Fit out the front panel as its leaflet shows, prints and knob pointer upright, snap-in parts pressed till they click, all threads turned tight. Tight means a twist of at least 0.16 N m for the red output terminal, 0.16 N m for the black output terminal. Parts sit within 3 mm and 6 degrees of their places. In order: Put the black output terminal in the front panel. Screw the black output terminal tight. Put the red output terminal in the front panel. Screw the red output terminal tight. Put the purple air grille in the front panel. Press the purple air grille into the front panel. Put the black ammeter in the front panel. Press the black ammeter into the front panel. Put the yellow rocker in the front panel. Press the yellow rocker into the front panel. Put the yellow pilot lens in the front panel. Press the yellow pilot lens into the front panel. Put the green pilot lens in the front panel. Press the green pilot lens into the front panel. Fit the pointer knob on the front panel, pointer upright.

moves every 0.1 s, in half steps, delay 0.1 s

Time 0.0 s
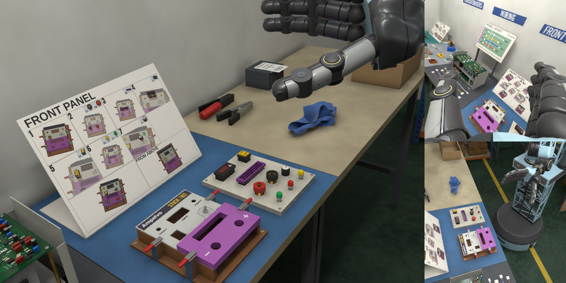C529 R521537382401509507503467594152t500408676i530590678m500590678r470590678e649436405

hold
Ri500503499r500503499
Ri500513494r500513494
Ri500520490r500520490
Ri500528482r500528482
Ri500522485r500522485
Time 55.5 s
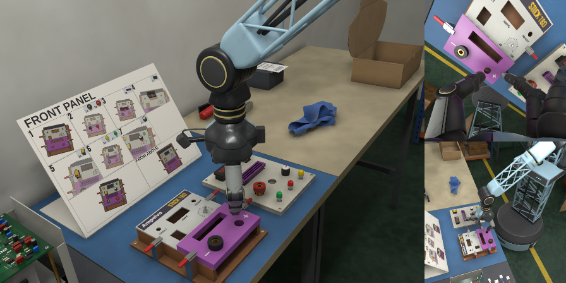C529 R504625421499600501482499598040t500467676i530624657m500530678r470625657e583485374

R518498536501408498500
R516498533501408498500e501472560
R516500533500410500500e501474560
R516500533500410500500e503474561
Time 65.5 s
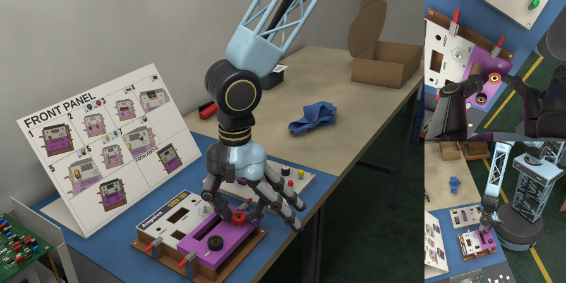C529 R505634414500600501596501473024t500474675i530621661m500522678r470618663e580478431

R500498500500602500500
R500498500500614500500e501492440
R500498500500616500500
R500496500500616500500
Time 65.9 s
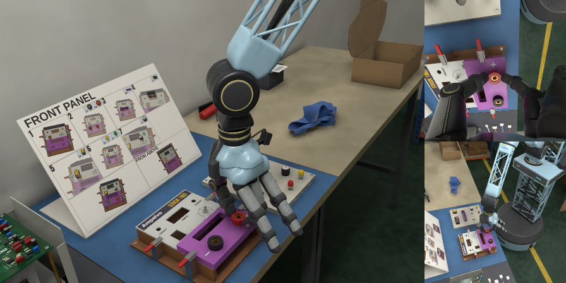C529 R505633414500600501551500414024t500474675i530621661m500522678r470618662e580477419

R500498500500614500500
R499498502500614500500e504500437
R499498502502616501500
R499498502502614501500
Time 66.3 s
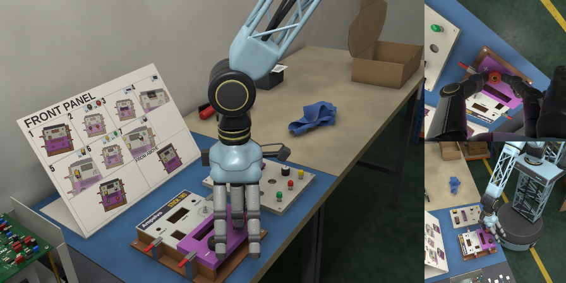C529 R505633414500600500473500404024t500475675i530621661m500522678r470618662e580477407

R501496502500612500500
R501498502500610500500
R501498502500610500500
R501498502501610498500e504514437
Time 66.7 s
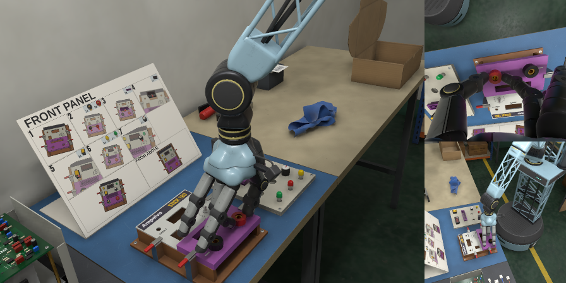C529 R504633414499600500412499452024t500475675i530621661m500522678r470618662e581478396

R501498502501610498500
R501498502502610499500
R503498503502608501500
R503498503500606500500
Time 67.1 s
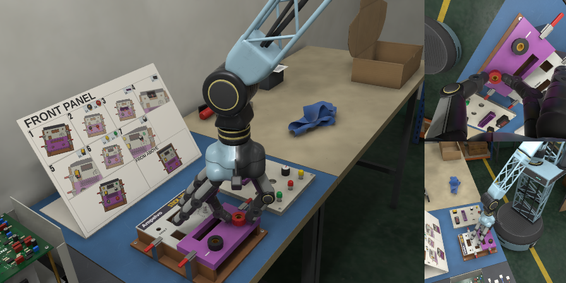C529 R504633414499600500404499527024t500475675i530621661m500522678r470618662e581482384

R503498503500604500500e504522443
R503498503501602498500
R504498501501600498500
R504498501500600500500
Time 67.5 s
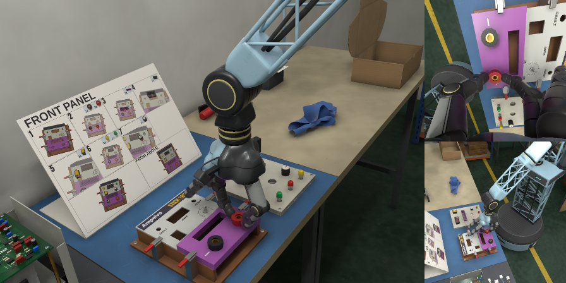C529 R504633414499600500446499584024t500475675i530621661m500522678r470618662e582487374

R504498501500600500500e503530447
R504498501501600498500
R504498501501598498500
R504496501500598500500
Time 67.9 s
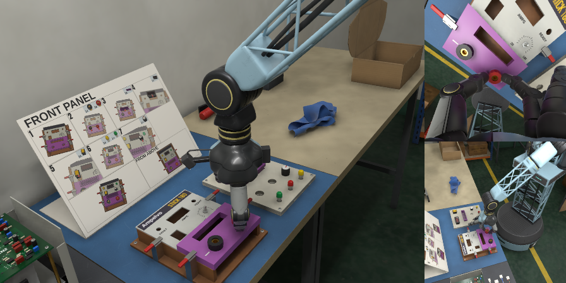C529 R504633414499600501514500599024t500474676i530621661m500522678r470618662e582493364

R504496501500596500500e505532458
R502498499500596500500
R502498499500596500500
R502496499500594500500e503532466
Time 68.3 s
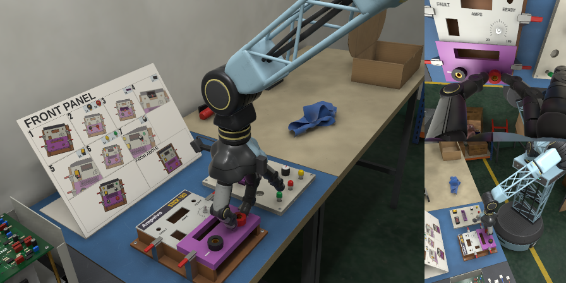C529 R505633414499600501573500568024t500474676i530621661m500522678r470618662e583499356

R502496499500592500500
R502498499500592500500e502534468
R502496501500594500500
R500498500498584499500
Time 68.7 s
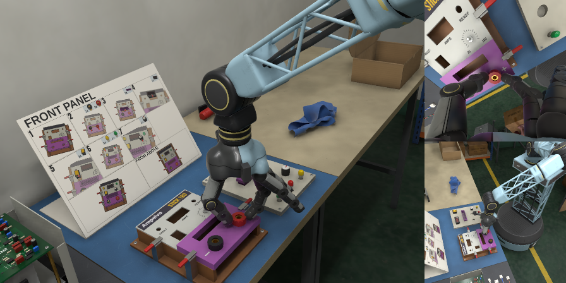C529 R505633414500600501598500518024t500474676i530621661m500522678r470618662e583504351

R500496500500570500500e501524482
R500496500500544500500
R500496500500520500500
R500496500
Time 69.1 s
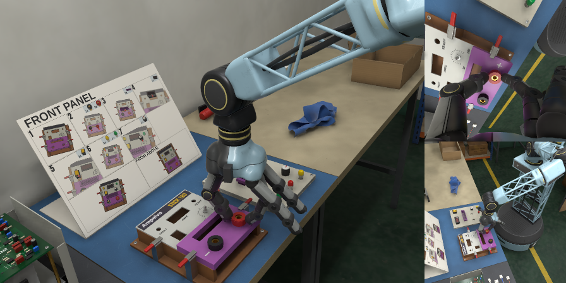C529 R505633414500600501595500467024t500474676i530621661m500522678r470618662e583510347

hold
hold
R500496500500498500500t500508497i500502498m500486495r500505496
R500496500500496500500t500502499i500501500m500497499r500501499
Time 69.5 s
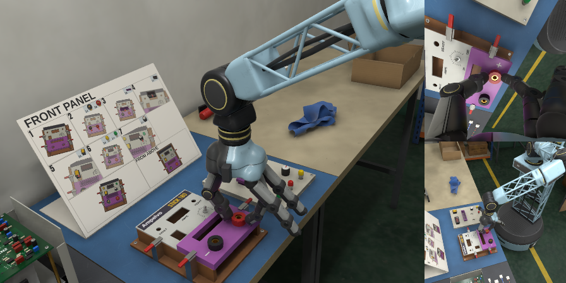C529 R505633414500600501594500467024t500474676i530621661m500522678r470618662e583510348

R501496498500490500500t500499500m500501500r500499501
R501494498500482500500i500499501
R501494498500462500500t500499500
R500496500500440500500t500499500m500500499e500480515
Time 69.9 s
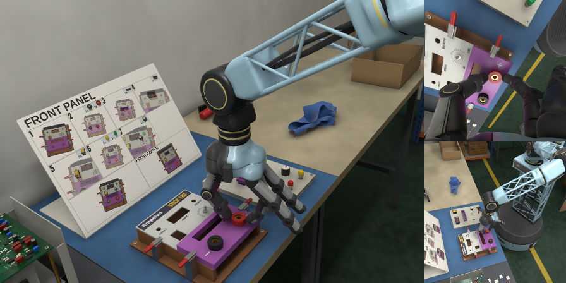C529 R505633414500600501597500476028t500472676i530619662m500524679r470618662e583508349

R500498500500422500500t500496500m500503500
R500498500500412500500t500494500i500502498m500508500r500503498e498472524
R500498500500408500500t500495500i500503497m500507500r500505496
R501500502500406500500t500498500i500503497m500504500r500505495e498470531
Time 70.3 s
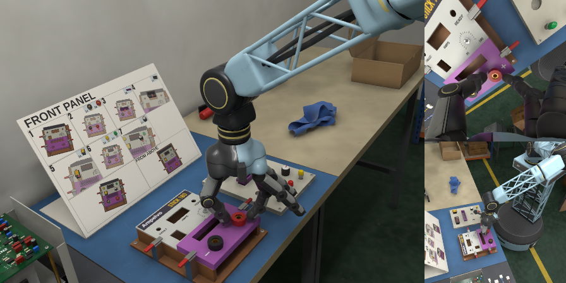C529 R505632413500600501597500523033t500470676i530621661m500526678r470618662e583503352

R500500500500406500500i500505496r500504496
R501500502500406500500r500502498
R500498500498406499500r500505496e496448561
R502498501498406499500
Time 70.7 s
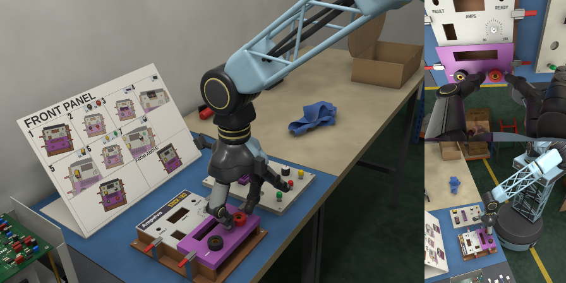C529 R505633414500600501556499583040t500467676i530623658m500531678r470620661e582494362

R500496500499404502500r500504496
R500500500499402502500r500501499
R501500498500400500500
R499500502500398500500
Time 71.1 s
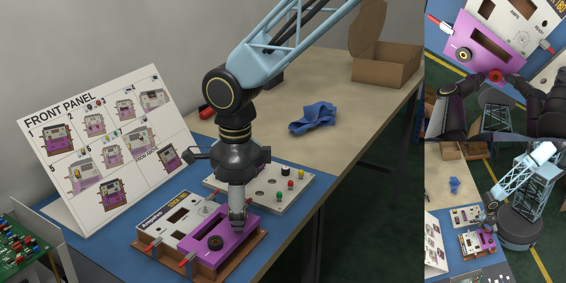C529 R505632414499600500491499600040t500467676i530625657m500531678r470625657e582487373

R500498500500396500500
R502498501500398500500e498478549
R499498502500398500500
R502500501498394499500
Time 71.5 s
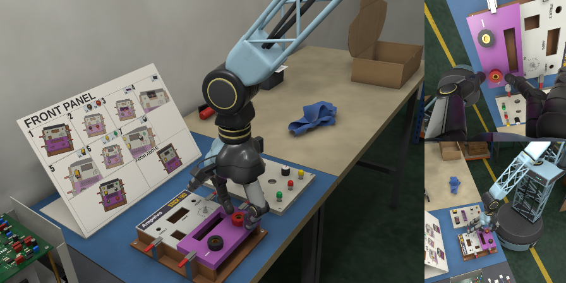C529 R505632414499600501427499569040t500467676i530625657m500531678r470625657e582482383

R500498500498392499500
R501500502500394500500e497484553
R501498498500394500500
R501498498500390500500
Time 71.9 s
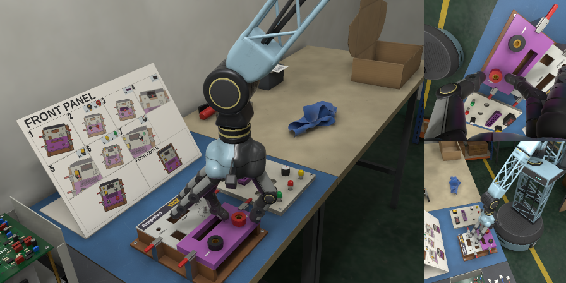C529 R505632414499600500400499500040t500467676i530625657m500531678r470625657e581478395

R499498502498388499500e497490557
R499500502498388499500
R500500500499388502500
R500500500499388502500
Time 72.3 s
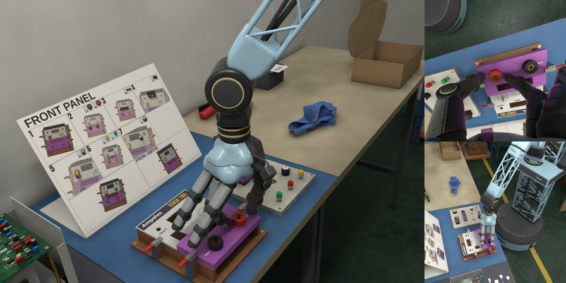C529 R505632414500600500429500429040t500467676i530625657m500531678r470625657e581476406

R502500501500388500500
R500500500500388500500e496500555
R500500500500388500500
R501500502498388499500
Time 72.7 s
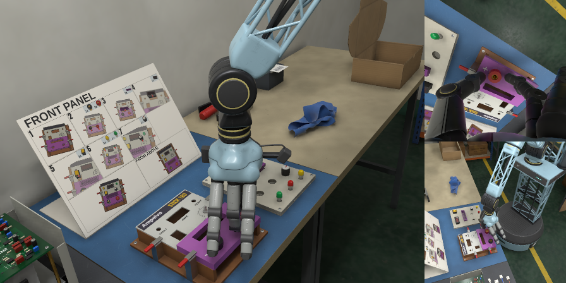C529 R504632414500600501501501400040t500467676i530625657m500531678r470625657e580476417

R499500502498388499500
R499500502500388500500e499506551
R501500498500388500500
R501502498500398500500
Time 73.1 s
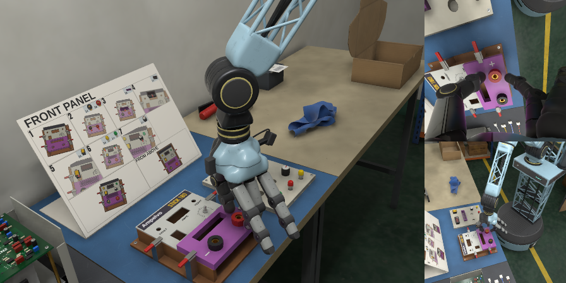C529 R505632414500600501572501431040t500467676i530625657m500531678r470625657e580477429

R499504502498422499500
R499504502498450499500
R501502498
R501500498499494502500
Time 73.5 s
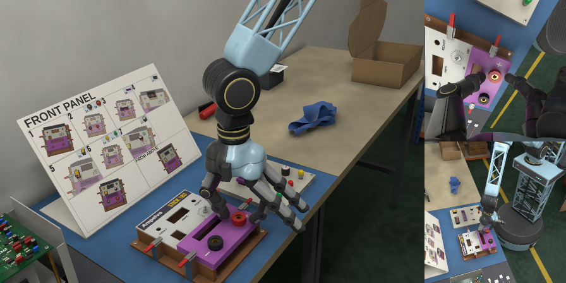C529 R504633414500600501596500474040t500467676i530625657m500531678r470625657e579479435

hold
hold
R500500500500504500500t500502500m500498500
R500500500502506501500t500505500m500494500
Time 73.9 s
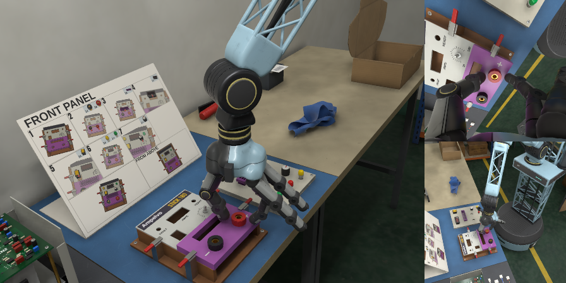C529 R505633414500600500597501474040t500467676i530625657m500531678r470625657e580479435

Rt500505500
R501500498500504500500t500505500m500494500
R502500501500506500500t500505500m500494500
R502500501500506500500t500501500m500494500
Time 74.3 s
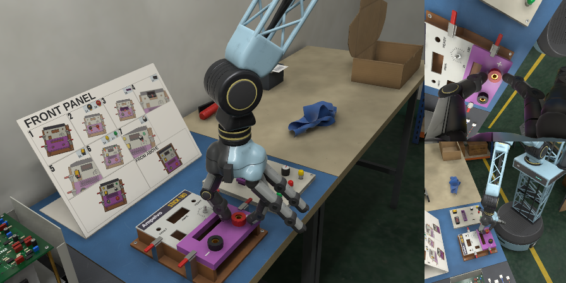C529 R504633414499600501596501471029t500472676i530625657m500524678r470625657e580479434

R501500498500506500500m500498500
Rt500506498i500498502m500493497r500498502
R500500500500504500500t500512496i500494505m500486494r500494505
R500500500500504500500t500515495i500493506m500480492r500493506
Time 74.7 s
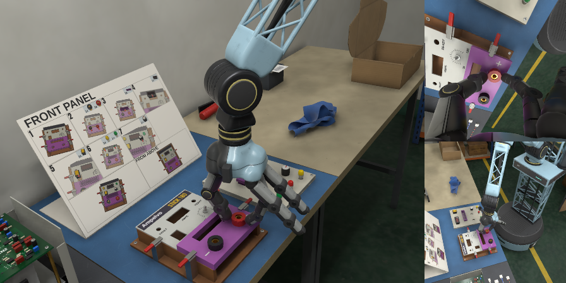C529 R505633414499600501594501467026t500473676i530624658m500522678r470624658e580479433

Ri500492506r500492506
R502500501500502500500t500514495i500492506m500480492r500492506
Ri500492506r500492506
Ri500492505r500492505
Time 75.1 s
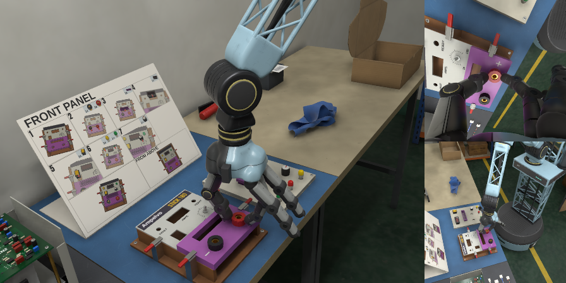C529 R505633414499600501594501465024t500474676i530616664m500521678r470616664e580479433

Ri500492505r500492505
Ri500508494r500508494
Ri500508494r500508494
hold
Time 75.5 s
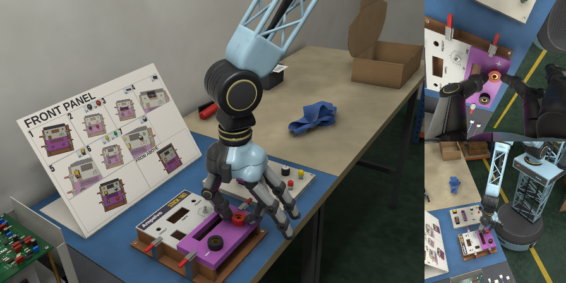C529 R505633414499600501594501465024t500474676i530609669m500521678r470609669e580479433

Ri500508494r500508494
Ri500508494r500507494
Ri500507494r500507494
Ri500504496r500505495
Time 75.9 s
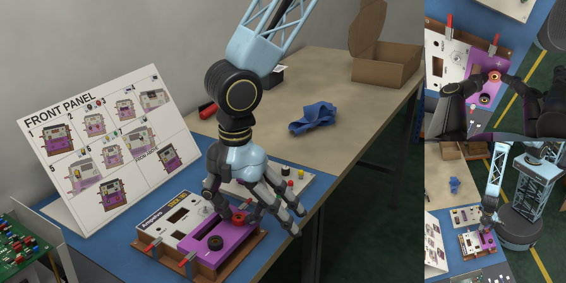C529 R505633414499600501594501465024t500474676i530622659m500521678r470621660e580479433

hold
hold
hold
R500498500500522500500
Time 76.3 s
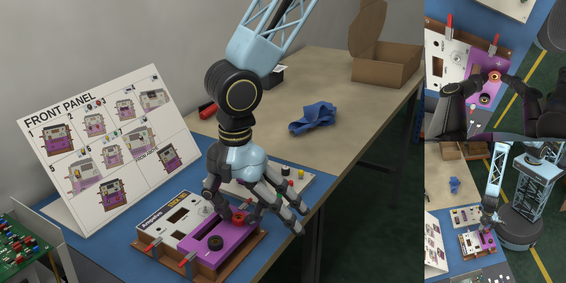C529 R505633414499600501594501465024t500474676i530625656m500521678r470625656e580479433

R500498500500550500500
R502500501500580500500e501490455
R502500501500600500500
R502498499500612500500
